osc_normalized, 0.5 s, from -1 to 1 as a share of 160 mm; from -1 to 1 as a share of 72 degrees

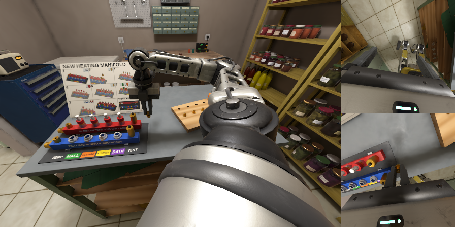R 349 -374 132, 0 0 -100, -88 -47 0, 12. L 305 264 318, 0 0 -100, 0 -100 0, 110. Base. Head -62 38. Camera 80 -76 428, 37 -69 -62, -88 -47 0

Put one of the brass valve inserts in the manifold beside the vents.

[0.396, 0.576, -0.008, 0.000, 0.000, 0.000, 0.86, 0.000, 0.000, 0.000, 0.000, 0.000, 0.000, -1.00, 0.000, 0.000, 0.000, 0.000, 0.000]
